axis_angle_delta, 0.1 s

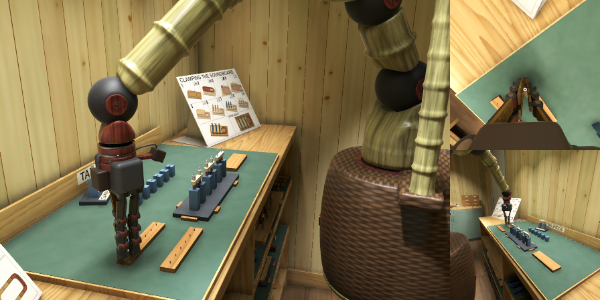R 475 503 50, 0 0 -100, 92 -39 0, 7. Camera 15 1031 444, 41 -87 -29, -90 -43 0

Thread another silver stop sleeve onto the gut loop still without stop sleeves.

position: 0.0 0.0 0.4; gripper: 0.0
